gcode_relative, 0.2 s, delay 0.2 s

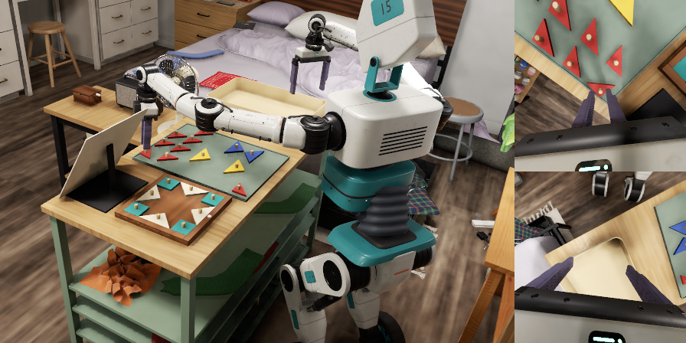R 544 -70 962, 0 0 -100, 0 100 0, 128. L 538 593 832, 1 7 -100, -100 10 0, 27. Base. Camera -965 1003 1687, 74 -43 -52, -46 -89 8

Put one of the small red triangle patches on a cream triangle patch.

T2 G91 G1 X-1.0 Y0.7 Z-12.1
